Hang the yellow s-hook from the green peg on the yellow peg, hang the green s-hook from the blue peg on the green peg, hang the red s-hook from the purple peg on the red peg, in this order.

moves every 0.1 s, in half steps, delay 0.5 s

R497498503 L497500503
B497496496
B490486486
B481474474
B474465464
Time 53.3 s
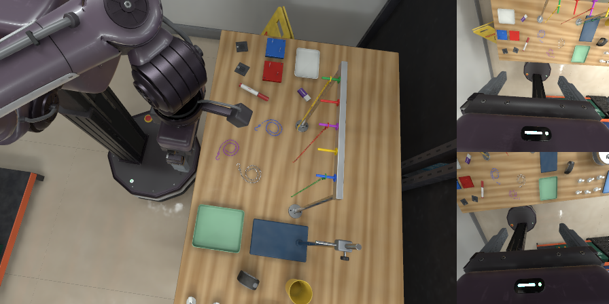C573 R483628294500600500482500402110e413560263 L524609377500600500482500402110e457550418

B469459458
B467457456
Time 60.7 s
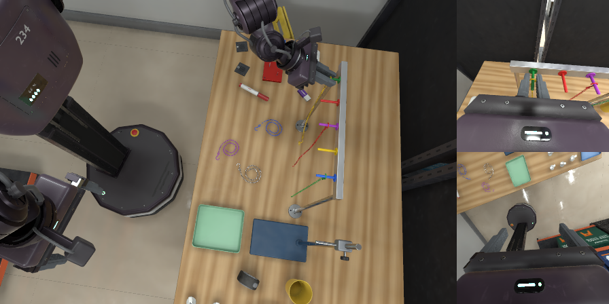C573 R437627256500600500462500407110e363560240 L570669348585550486484500401013e476604421

L460500507
L465500496
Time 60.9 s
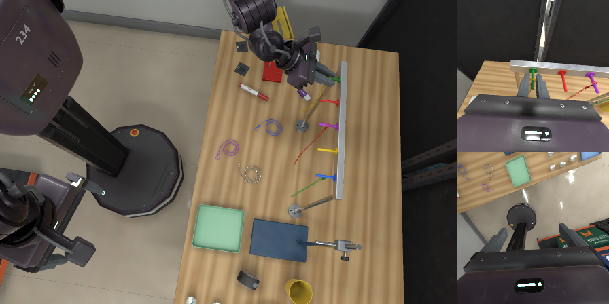C573 R438627256500600500462500407110e363560240 L569669348585550486484500401013e476604421

L469498485
L478498469
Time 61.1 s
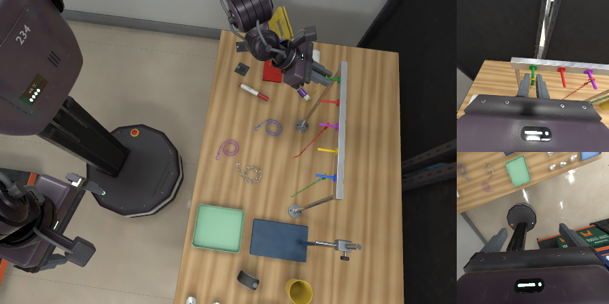C573 R437627256500600500462500407110e363560240 L565669348585550486484500401013e474605424

L484500455
L488498442
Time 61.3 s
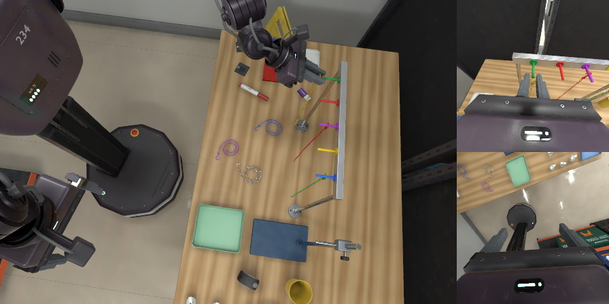C573 R437627256500600500462500407110e363560240 L561669349585550486484500401013e473606427

L488498432e527498436
L488496425e526496427
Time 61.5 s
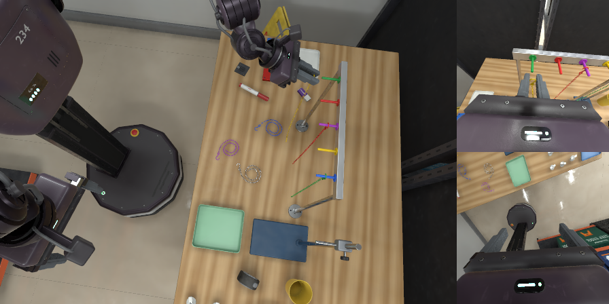C573 R437627256500600500462500408110e363560240 L558669348585550486484500401013e473606427

L487498421e524502421
L486498419e522506418
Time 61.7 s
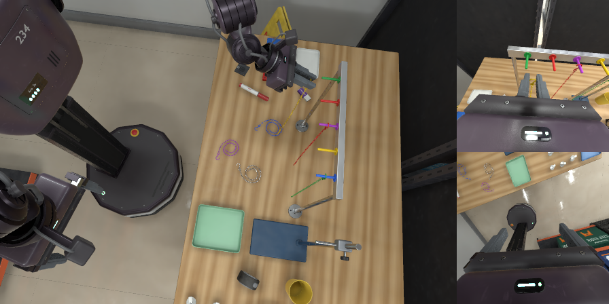C573 R437627256500600500462500408110e363560240 L556669344585550486484500401013e474607425

L486498419e516510419
L489498424e511510423
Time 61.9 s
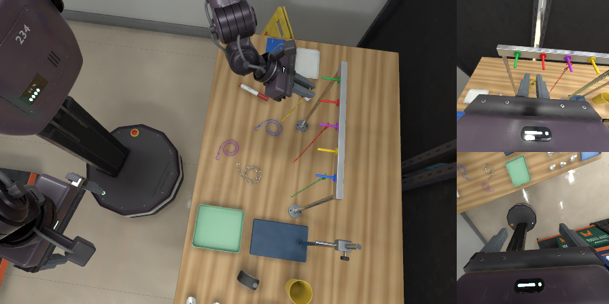C573 R438627256500600500462500408110e363560240 L555669337585550486484500401013e477607420

L494498430e508522433
L497496441e504526445
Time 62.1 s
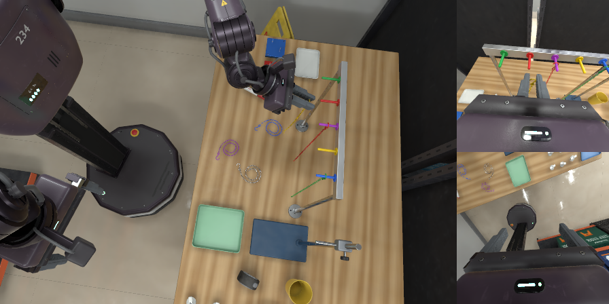C573 R438627256500600500462500408110e363559240 L554669329585550486484500401013e479606413

L497498455e501524457
L499498468e498510467
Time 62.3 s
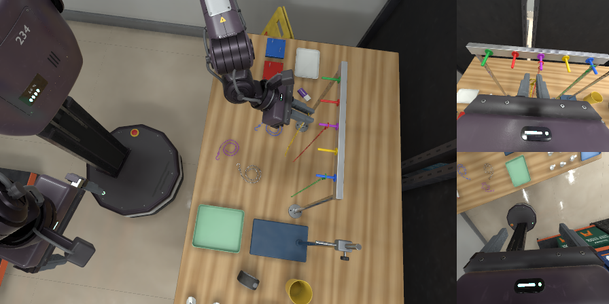C573 R437627256500600500462500408110e363560240 L553669319585550486484500401013e482607404

L500498483
hold
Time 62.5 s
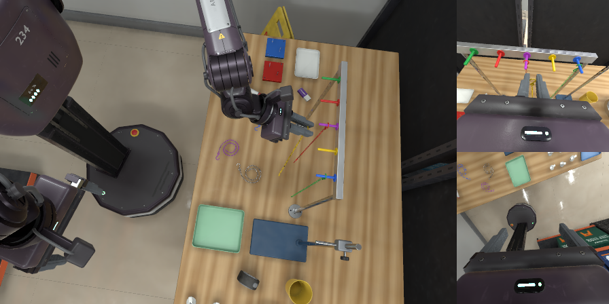C573 R437627256500600500462500408110e363559240 L552669311585550486484500401013e483608395

L497498500
hold
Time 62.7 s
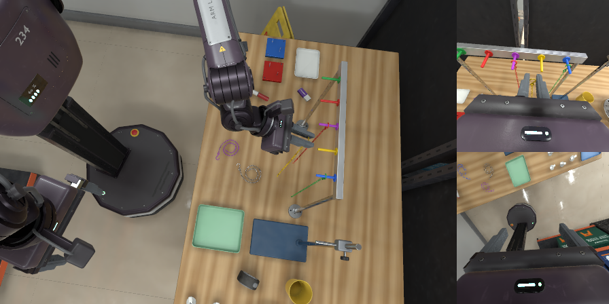C573 R437628256500600500462500407110e362560240 L552669304585550486484500401013e483611389

hold
hold
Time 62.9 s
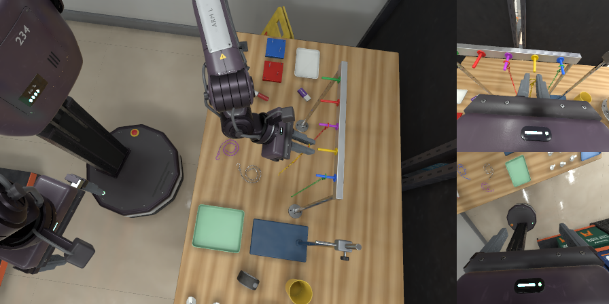C573 R437627256500600500462500408110e362559240 L552669301585550486484500401013e483612386

hold
L498498504
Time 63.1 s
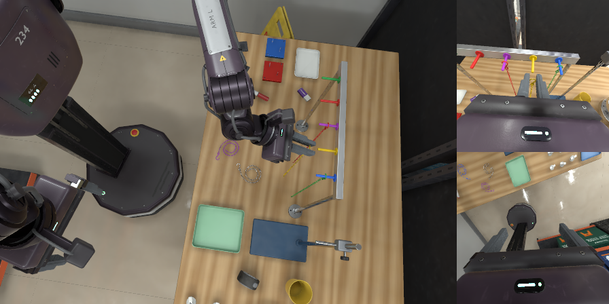C573 R437627256500600500462500408110e362559240 L552669301585550486484500401013e483612385

L499498506
hold
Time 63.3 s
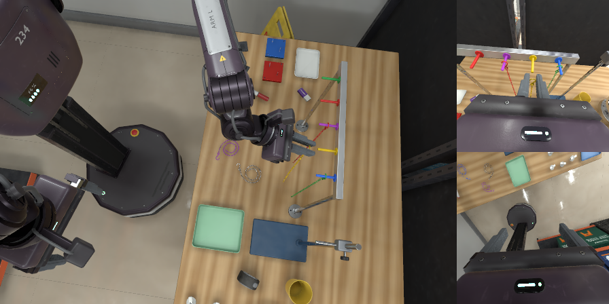C573 R437627256500600500462500407110e362559240 L552669301585550486484500401013e483612384

hold
hold
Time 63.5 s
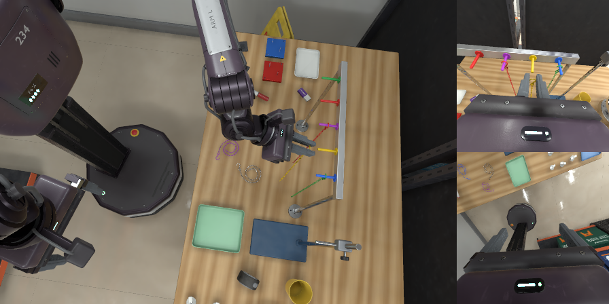C573 R437627256500600500462500408110e362559240 L552669301585550486484500401013e483612384

hold
hold
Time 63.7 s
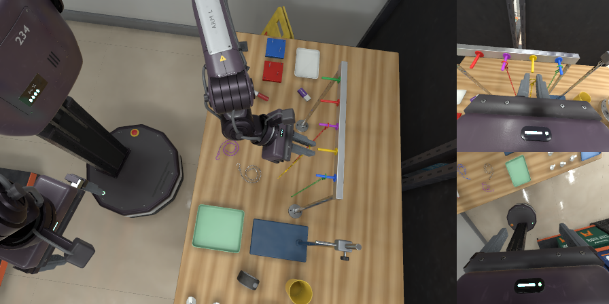C573 R437627256500600500462500408110e362559240 L552669301585550486484500401013e483612385

hold
hold
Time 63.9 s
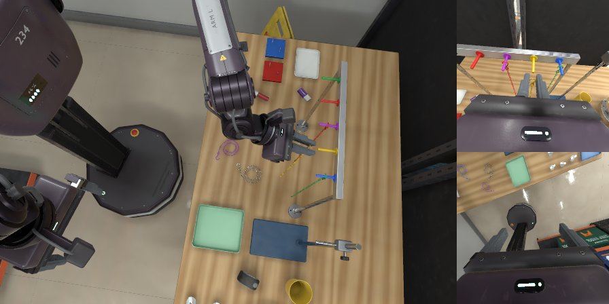C573 R437627256500600500462500408110e362559240 L552669301585550486484500401013e483612385

hold
hold
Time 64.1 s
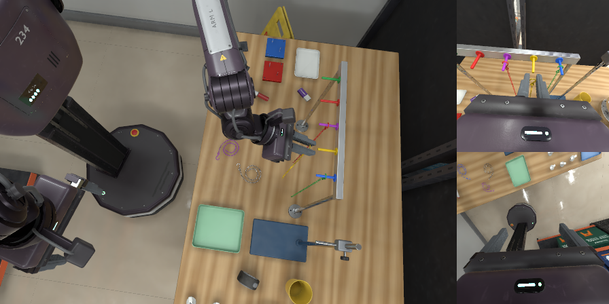C573 R437627256500600500462500408110e362559240 L552669301585550486484500401013e483612385

L501498502
L507498503
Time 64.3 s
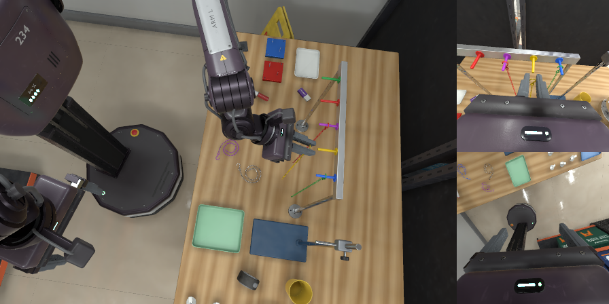C573 R437627256500600500462500408110e362559240 L552669301585550486484500401013e483612385

L513498501
L517498500
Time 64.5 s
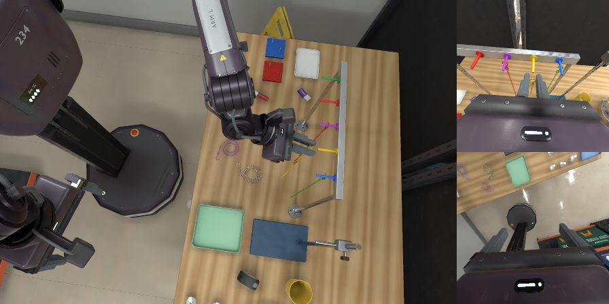C573 R437627256500600500462500408110e362559240 L552669301585550486484500401013e483612385

L520498500
L523498501
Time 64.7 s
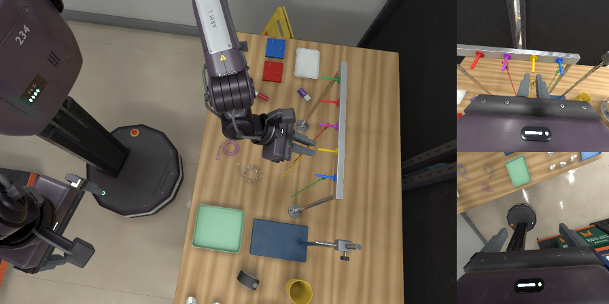C573 R437627256500600500462500407110e362559240 L552669301585550486484500401013e483612385

L524498500
L522498499
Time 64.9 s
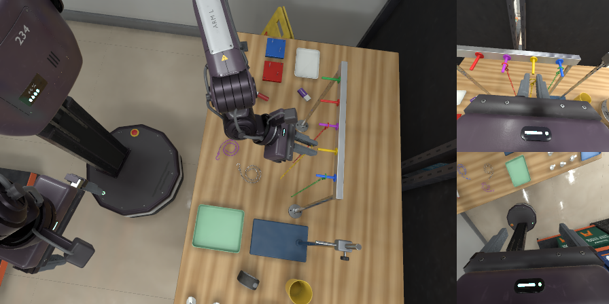C573 R437627256500600500462500408110e362559240 L554669301585550486484500401013e483612385

L516500501
L510502500499500498517
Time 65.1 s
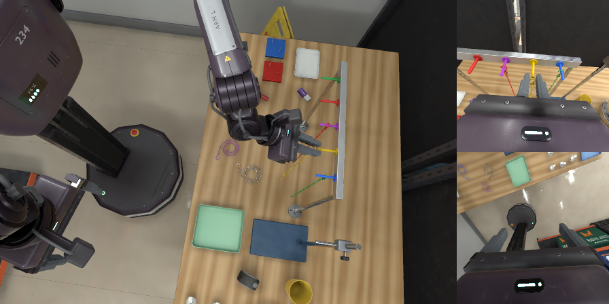C573 R437627256500600500462500408110e362559240 L556669300585550486484500401013e483612384

L504500502
hold
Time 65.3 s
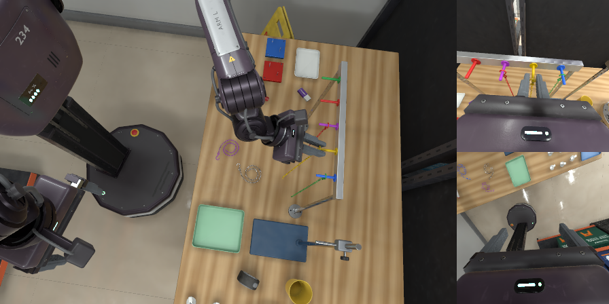C573 R437627256500600500462500408110e362559240 L560669300585550486484500401013e483612383

hold
hold
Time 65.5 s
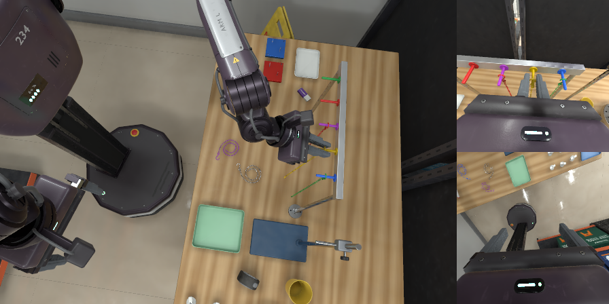C573 R437627256500600500462500408110e362559240 L561669300585550486484500401013e483613382

hold
hold
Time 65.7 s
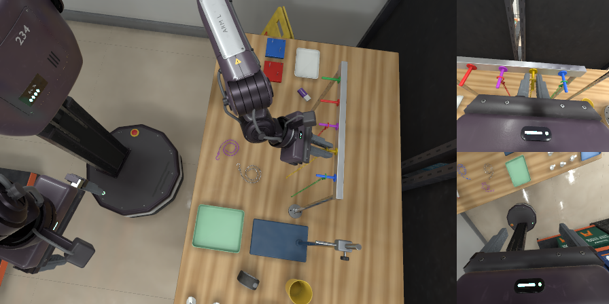C573 R437627256500600500462500407110e362559240 L563669299586550486484500401013e483613382

hold
hold
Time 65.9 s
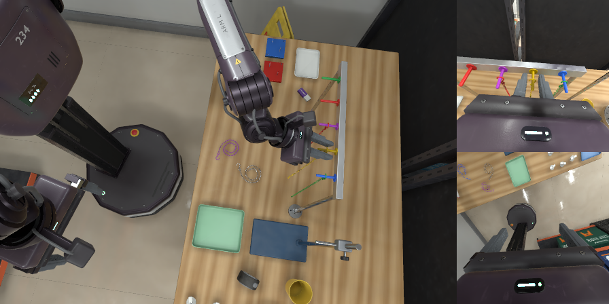C573 R437627256500600500462500407110e362559240 L563669299586550486484500401029e483613382

L491498504
L481498504
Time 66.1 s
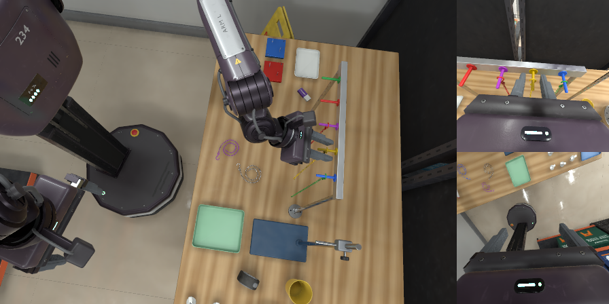C573 R437627256500600500462500407110e362559240 L563669299586550486484500401030e483613382

L469498505e500498503
L460498507e502498503
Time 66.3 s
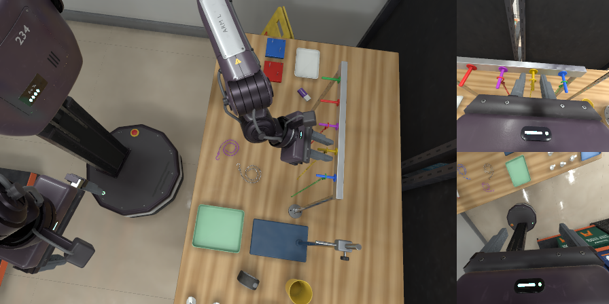C573 R437627256500600500462500408110e362559240 L563669299586550486484500401030e483613382

L458496506e501500504
L458496501
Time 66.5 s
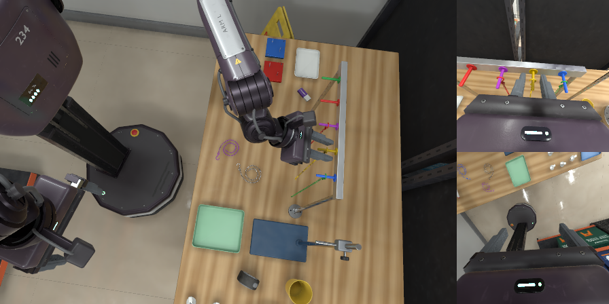C573 R437627256500600500462500408110e362559240 L562669300586550486484500401030e483613382

L468490484
L479482464
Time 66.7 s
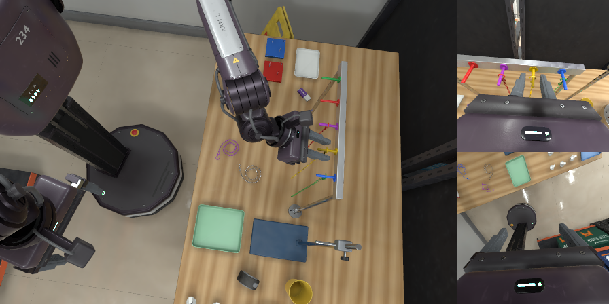C573 R437628256500600500462500407110e362560240 L559669300586550486484500401030e483613383

R498500501 L488476449e492494444
L492472441
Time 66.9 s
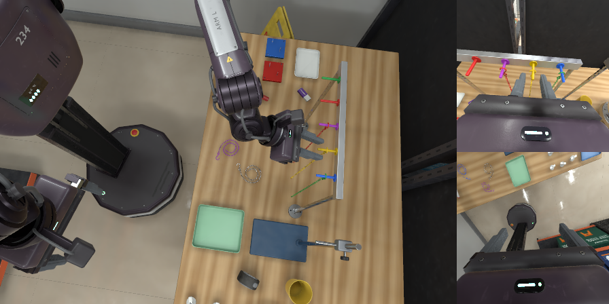C573 R437627256500600500462500407110e362560240 L556669300586550486484500401030e483612384

L495474452
L495484469
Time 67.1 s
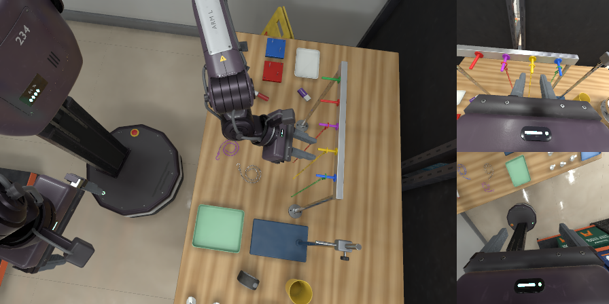C573 R437627256500600500462500407110e362560240 L551668299586549486484500401030e483613383

L499490488
L498496501
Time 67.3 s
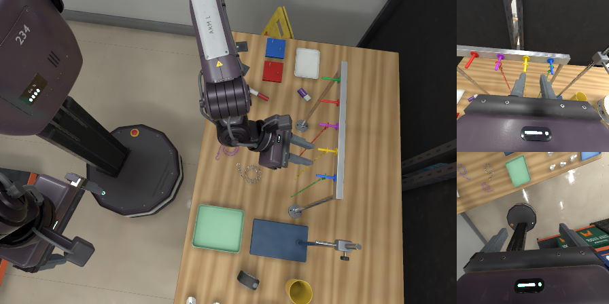C573 R437627256500600500462500408110e362560240 L550666295586550486484500401030e483613381

hold
hold
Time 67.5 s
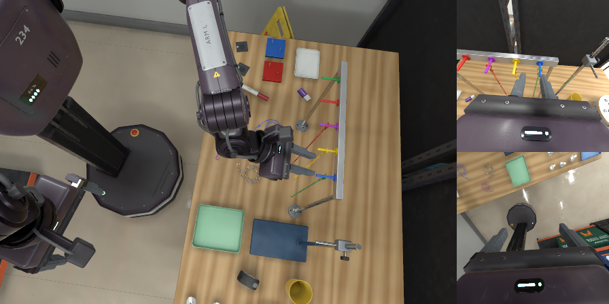C573 R437628255500600500462500408110e363559240 L549663287586550486484500401030e481612372

L506502501
L512508499
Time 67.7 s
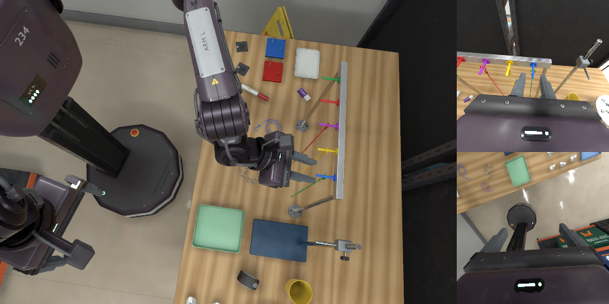C573 R437628255500600500462500408110e362559240 L549662285586550486484500401030e481612370

L520514500
L530520500
